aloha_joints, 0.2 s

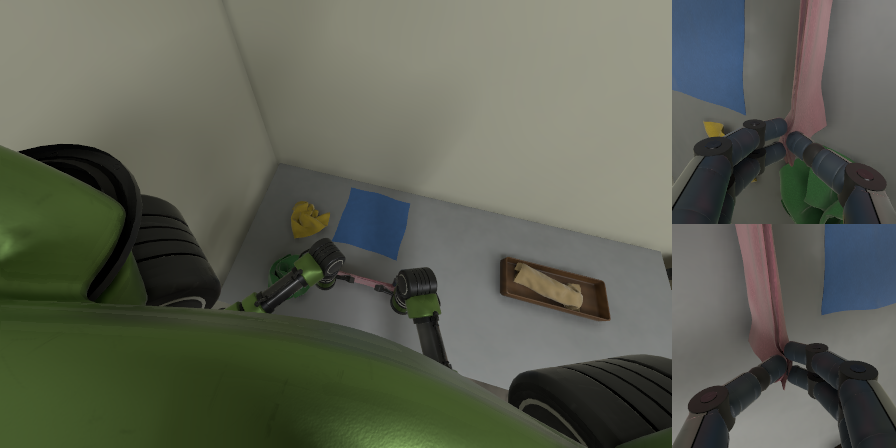R joints -25 -28 120 7 -106 25, 289 -136 934, 41 0 -91, 91 1 41, 0, tips 0 -6 145, 12 8 147, -12 9 147. L joints -35 -26 118 10 -105 37, 286 96 934, 42 0 -91, -91 -2 -42, 0, tips 0 11 145, 12 -6 147, -12 -5 147. Torso joints 800. Base. Head 18 66. Camera 88 18 1783, 39 13 -91, 30 -95 0
[-0.607, -0.446, 2.067, 0.168, -1.834, 0.650, 0.00, 0.000, 0.011, 0.145, 0.012, -0.006, 0.147, -0.012, -0.005, 0.147, -0.438, -0.490, 2.094, 0.115, -1.852, 0.444, 0.00, 0.000, -0.006, 0.145, 0.012, 0.008, 0.147, -0.012, 0.009, 0.147, 0.800, 0.000, 0.000, 0.000, 0.310, 1.145]

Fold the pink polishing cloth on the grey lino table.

[-0.630, -0.461, 2.125, 0.110, -1.809, 0.657, 0.00, 0.000, 0.002, 0.142, 0.012, 0.001, 0.144, -0.012, 0.002, 0.144, -0.453, -0.514, 2.159, 0.081, -1.809, 0.462, 0.00, 0.000, 0.001, 0.141, 0.012, 0.002, 0.144, -0.012, 0.003, 0.144, 0.800, 0.000, 0.000, 0.000, 0.310, 1.145]
